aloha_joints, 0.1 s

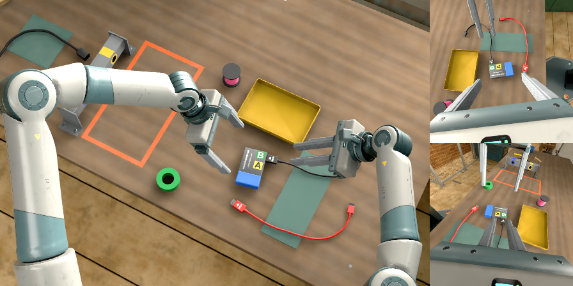R joints 87 7 -88 43 -45 79 -82, 719 92 115, -29 70 -66, 92 39 0, 30. L joints -49 139 34 104 135 -38 140, 634 233 123, 16 -40 -90, -93 -37 0, 116. Torso joints 653. Camera 84 -197 1734, 30 27 -92, 61 -79 -3
[-0.861, 2.423, 0.589, 1.813, 2.350, -0.671, 2.446, 0.91, 1.516, 0.127, -1.529, 0.759, -0.791, 1.382, -1.436, 0.23, 0.653]

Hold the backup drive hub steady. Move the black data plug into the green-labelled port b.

[-0.861, 2.423, 0.589, 1.813, 2.350, -0.671, 2.446, 0.91, 1.516, 0.127, -1.529, 0.763, -0.792, 1.380, -1.434, 0.23, 0.653]
